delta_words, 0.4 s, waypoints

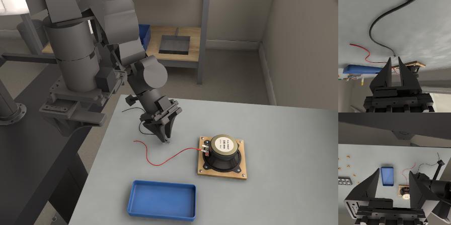R -187 340 324, -1 100 -3, 20 3 98, 75. L -24 543 437, 47 77 -44, 68 0 73, 18. Camera 1359, -1 71 70, 100 2 0

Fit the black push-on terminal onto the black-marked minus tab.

L down 2 near 2 tipaway 0 close 13
